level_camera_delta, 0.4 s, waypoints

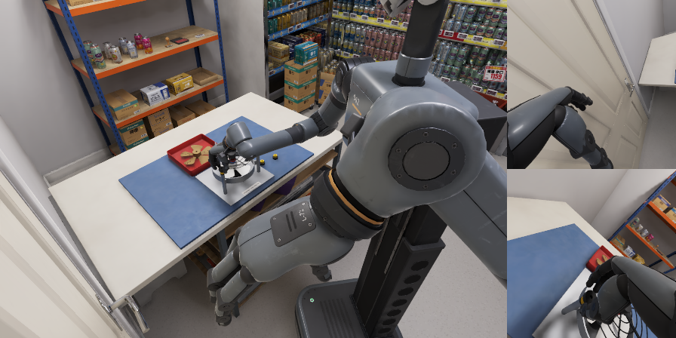R -172 781 928, 0 100 -1, -77 0 64, 31, tips 17 23 124, 26 70 125, 6 70 125, -13 40 67. L 7 331 187, 0 100 0, 99 0 12, 96, tips 17 13 122, 29 -106 123, 6 -107 125, -18 -107 121. Base. Camera 946, -3 65 76, 100 5 0

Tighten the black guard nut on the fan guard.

R501499497499396500500t500500500i500500500m500499499r500500500 L500500500500500500500 B500500500
